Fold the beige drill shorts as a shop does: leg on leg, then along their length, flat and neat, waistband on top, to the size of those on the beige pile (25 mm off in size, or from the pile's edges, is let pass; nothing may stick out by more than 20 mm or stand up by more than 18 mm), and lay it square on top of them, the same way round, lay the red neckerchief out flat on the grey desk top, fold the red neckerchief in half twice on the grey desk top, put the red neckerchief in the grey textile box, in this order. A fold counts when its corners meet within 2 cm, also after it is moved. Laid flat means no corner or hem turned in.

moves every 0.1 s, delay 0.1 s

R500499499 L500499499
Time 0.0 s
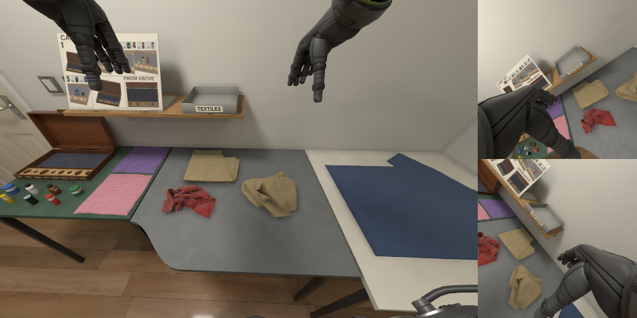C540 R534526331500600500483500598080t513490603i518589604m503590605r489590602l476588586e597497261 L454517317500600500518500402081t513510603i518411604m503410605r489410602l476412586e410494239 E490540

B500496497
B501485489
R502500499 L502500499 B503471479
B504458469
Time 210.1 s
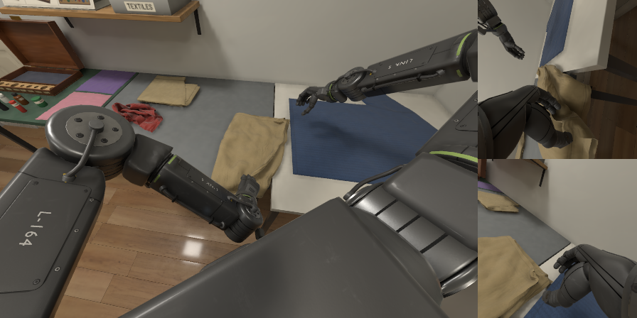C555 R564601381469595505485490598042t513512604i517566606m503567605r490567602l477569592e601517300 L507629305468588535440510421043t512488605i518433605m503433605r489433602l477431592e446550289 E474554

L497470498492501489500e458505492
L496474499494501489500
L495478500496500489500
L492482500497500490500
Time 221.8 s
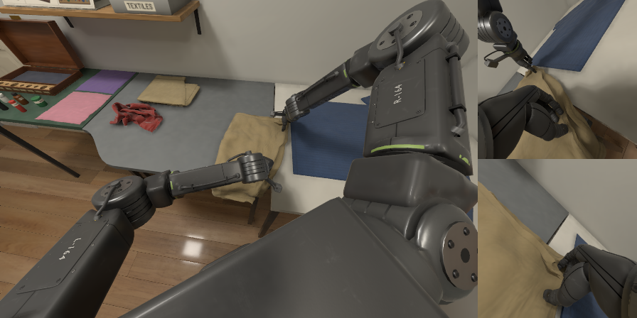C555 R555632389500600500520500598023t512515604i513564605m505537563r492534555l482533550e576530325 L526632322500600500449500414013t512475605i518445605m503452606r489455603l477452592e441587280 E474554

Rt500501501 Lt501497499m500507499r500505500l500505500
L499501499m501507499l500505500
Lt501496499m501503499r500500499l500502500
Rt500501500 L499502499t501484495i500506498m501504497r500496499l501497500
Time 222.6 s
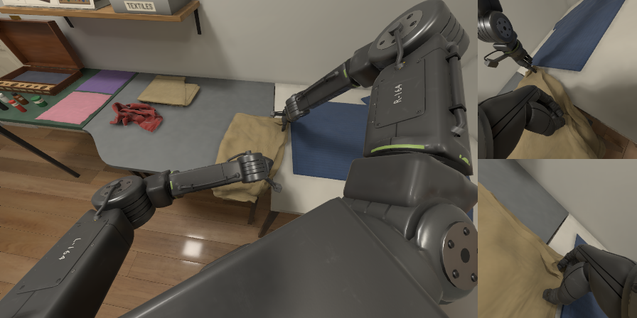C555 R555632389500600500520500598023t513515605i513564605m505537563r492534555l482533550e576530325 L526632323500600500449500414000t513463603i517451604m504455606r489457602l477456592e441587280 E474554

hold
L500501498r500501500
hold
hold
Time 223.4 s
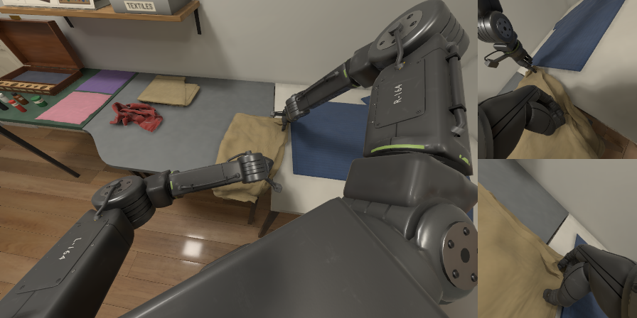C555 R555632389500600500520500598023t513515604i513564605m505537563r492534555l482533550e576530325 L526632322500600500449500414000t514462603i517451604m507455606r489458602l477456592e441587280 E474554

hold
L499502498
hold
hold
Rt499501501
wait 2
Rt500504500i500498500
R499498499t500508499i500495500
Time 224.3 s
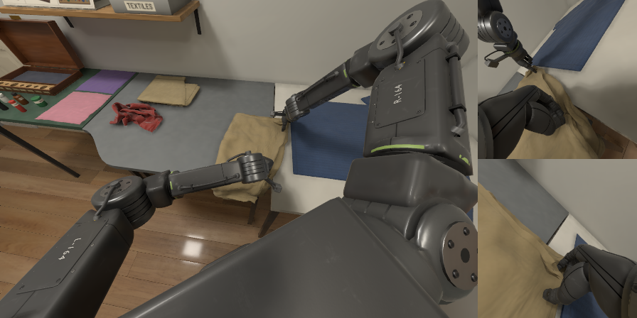C555 R555632389500600500520500598022t513515605i513563605m505537563r492534555l482533550e576530325 L526632322500600500449500414000t514462603i517451604m507455606r489458602l477456592e441587280 E474554

Ri500495500
Ri500494500
R500499499t500504500i500494500
Rt500504500i500494500
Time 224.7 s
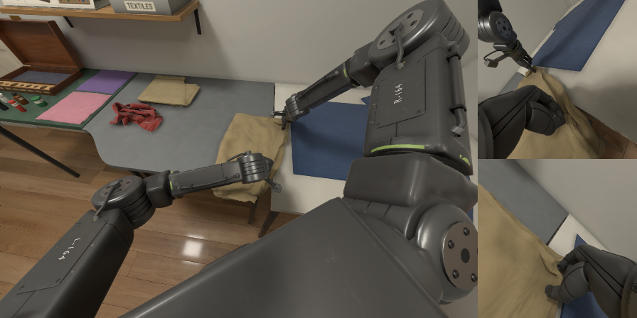C555 R555631389500600500520500598013t513522604i513558606m505537563r492534555l482533550e576529325 L526632322500600500449500414000t514462603i517451604m507455606r489458602l477456592e441587280 E474554

Rt500504500i501494500
Rt500504500i501494500
Rt500505500i501494500
Rt499505500i500493500
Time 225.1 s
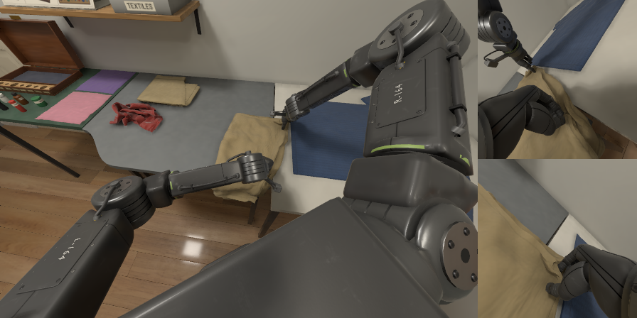C555 R555631389500600500519500598005t513526605i514550606m505537563r492534555l482533550e576529325 L526632322500600500449500414000t514462603i517451604m507455606r489458602l477456592e441587280 E474554

Rt499506500i500493500
Rt500506500i501492499
Rt500507499i501491497
Rt500509499 L500502499
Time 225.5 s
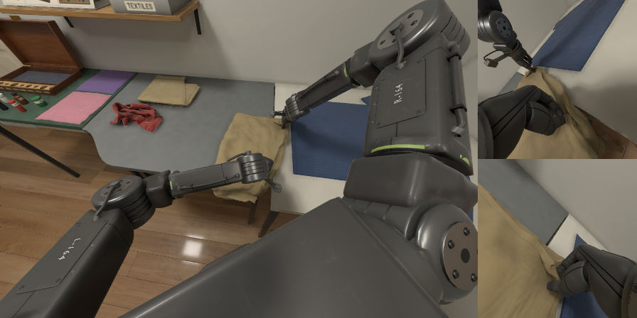C555 R555631389500600500520500598000t513529606i514545606m505537563r492534555l482533550e576529325 L526632322500600500449500414000t514462603i517451604m507455606r489458602l477456592e441587280 E474554

Rt500511497i501491497m500500499
Rt502523490i504479490m500500497r500500498l500501499
Rt504534481i507467480l500500498
Rt505537479i508465477m500500497r500500498l501500498
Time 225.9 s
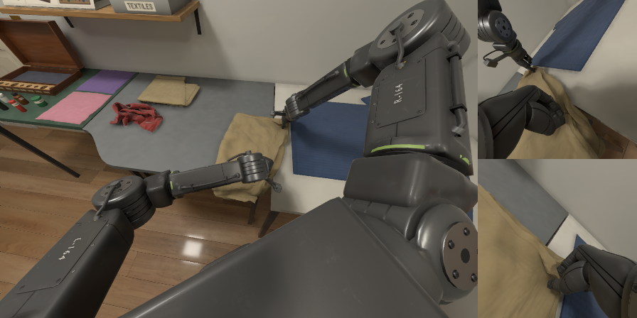C555 R555631389500600500520500598000t513531605i514544606m505537561r492534554l482533549e576529325 L526632323500600500449500414000t514462603i517451604m507455606r489458602l477456592e441587280 E474554

Rt505537479m500500497r500500498l501500498
Rr500500498l501500498
R500499499m500500497r500500498l500500498 L500501498
R499495499501500501500r500500498l500500498 L499497499
R498490500501499502500m500500498r500500498l500500498 L498493499
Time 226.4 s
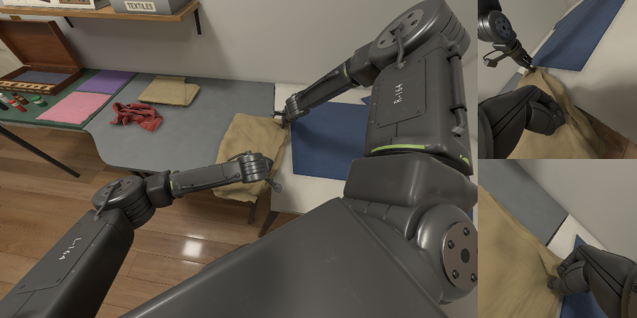C555 R555631389500600500520500598000t513531605i514543605m505537557r492534552l483533546e576529325 L526632323500600500449500414000t514462603i517451604m507455606r489458602l477456592e441587280 E474554

R498485501502499502500m500500498r500500498 L498490499
R497482501502499502500m500500498r500500498l500501499 L497487499
R497480501502499502500m500500498r500501498l500501499 L497485499
R497479501502498503500m500501498 L497484500500499499500
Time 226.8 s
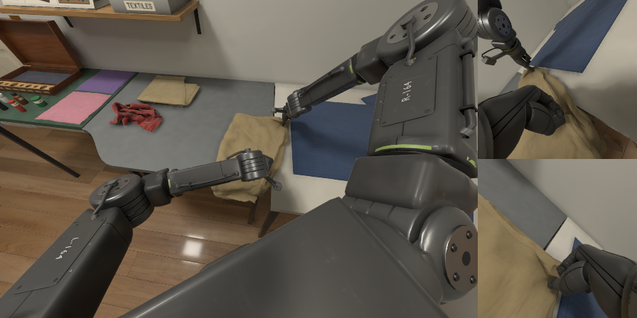C555 R554627390498600502519498598000t513531605i514543605m505537554r492534549l482533544e578527323 L525629322500600500449500414000t515462602i517451604m507455606r489458602l477456592e440586280 E474554

R497479502502498503500l500501499 L497484500
R496479502502498503500r499501499 L497484500
R496480502502499503500 L497485500e498487505
R497481501502499502500 L497486500e497484506
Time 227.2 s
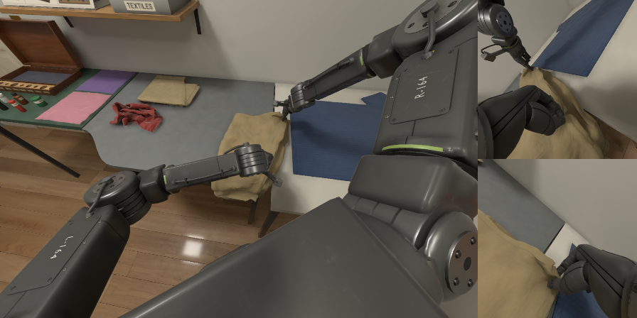C555 R553619391494600504516497599000t513531605i514543605m505538552r492535547l482535543e580522320 L524623323501600500450500414000t515462602i517451604m507455606r489458602l477456592e439583281 E474554

R498482501502499502500r500501499 L497487500e497481507
R498485501502499502500 L498489499e498486505
R498490500 Le499491503
hold
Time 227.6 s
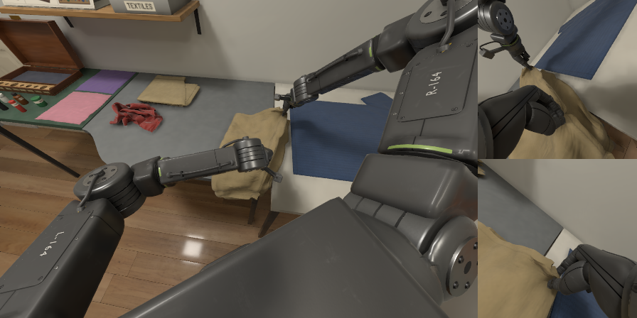C555 R552614392491599506516495599000t513531605i514543605m505538552r491536547l482535543e581520318 L524619323500600500450500414000t515462602i517451604m507455606r489458602l477456592e438578283 E474554

hold
R500499499
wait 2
R500493500501499501500e497496499 L499493500
R499486501502499502500 L499487502
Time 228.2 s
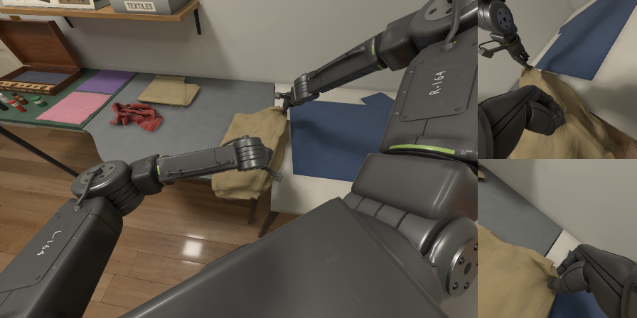C555 R552613392490599507515495599000t513531605i514543605m505538552r491536547l482535543e581520318 L524619323501600500450500414000t515462602i517451604m507455606r489458602l477456592e438577283 E474554

R498481502503499503500 L499483503501500499500e499488504
R498480502503500503500 L499482503502500499500e498485504
R499479503503500503500 L498483504502500499500e497480505
R499479503502500503500 L498482504502500499500e497481504
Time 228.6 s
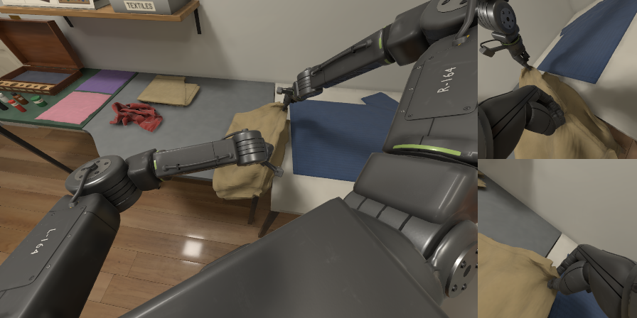C555 R551608392487599509515493599000t513531605i514543605m505538552r491536547l482535543e582517316 L524614325501600501450501414000t515462602i517451604m507455606r489458602l477456592e438574284 E474554

R499480502502499504500 L498483504502500499500
R498481502503499504500 L499483503
R499487501 L499488502
R499492500
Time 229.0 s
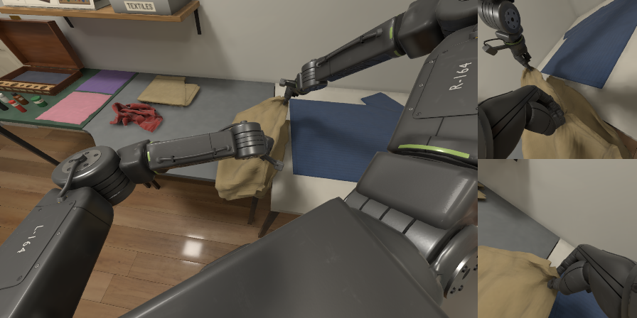C555 R551601394483598512514491599000t513531605i514543605m505538552r491536547l482535543e583514314 L523608327502600503450504414000t515462602i517451604m507455606r489458602l477456592e437568286 E474554

hold
hold
hold
hold
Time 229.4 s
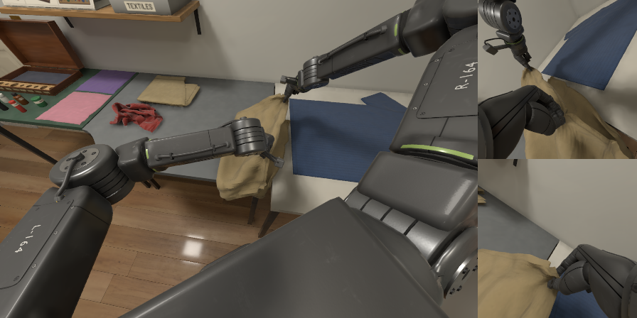C555 R550600394482598513514490598000t513531605i514543605m505538552r491536547l482535543e583513313 L523607327502600503450504414000t515462602i517451604m507455606r489458602l477456592e437568286 E474554

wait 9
R502504498500500499500 L502503498
R505509498499500498500i508466477 L504507497
R506514498498500498500 L506511497499500501500
R507515498498500498500 L507512497
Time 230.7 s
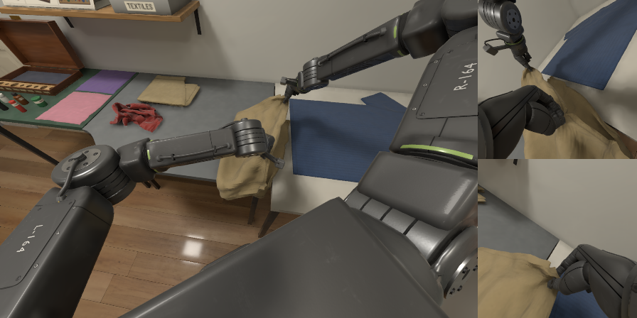C555 R551602394483598512514491599000t513531605i514543605m505538552r491536547l482535543e584515314 L524609327502600503450504414000t515462602i517451604m507455606r489458602l477456592e438569286 E474554

R507516497498501497500 L507513497499500501500
R507518497498501497500 L507514497499500501500
R508519497498501496500 L507515497499500501500
R508520497498500496500 L508516497
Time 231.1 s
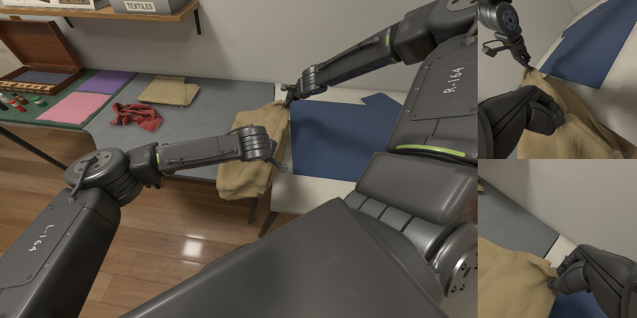C555 R554608393486599509515493599000t513531605i514543605m505538552r491536547l482535543e584518316 L526614326501600502450502414000t515462602i517451604m507455606r489458602l477456592e441571286 E474554

R508520497498500496500 L508516497499500500500
R507520497498500497500 L507516497
R507521497498501497500e493511509 L506516497e508513497
R507521497497502496500e491511510 L506516497e508519495
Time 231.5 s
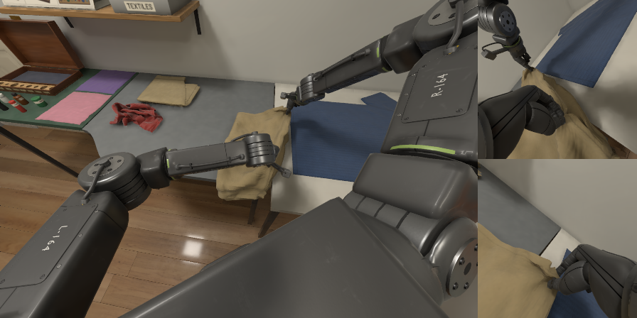C555 R557616393491599506515495599000t513531605i514543605m505538552r491536547l482535543e583522318 L529620326500600500450501414000t515462602i517451604m507455606r489458602l477456592e444575285 E474554

R507520498497502496500e490510510 L506516496e508518495
R506519498498502496500e491511510 L505515497e508515496
R506518498498502496500e491511509 L505514497e507513496
R505517498498502496500 L504513497e507514495
